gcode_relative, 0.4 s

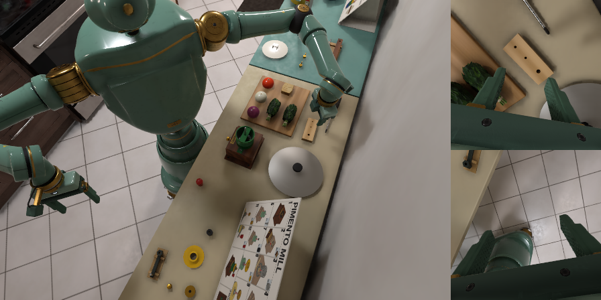R 391 -350 239, 24 -3 -97, -14 -99 0, 90. L 394 517 118, -8 8 -99, 97 -24 -9, 55. Base. Camera 746 4 940, -41 14 -90, 42 91 -5

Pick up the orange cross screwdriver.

T2 G91 G1 X-19.4 Y97.7 Z-26.0 A0.7 B-3.5 C37.0 S55.1
